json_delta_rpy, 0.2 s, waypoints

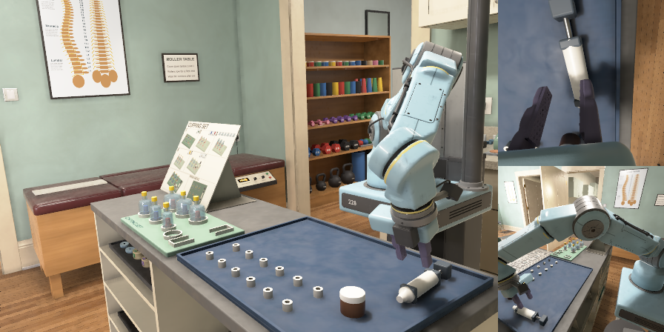R 513 394 76, -35 -3 -94, -9 100 0, 35. Base. Camera 1108 763 373, -55 -81 -18, -82 57 -6

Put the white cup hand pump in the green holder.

{"arm": {"position": {"x": -1.2, "y": 5.7, "z": -4.9}, "rotation": {"roll": 0.0, "pitch": -0.4, "yaw": -0.5}}, "base": {"forward": 0.1, "left": -0.1, "turn_left": 0.0}}
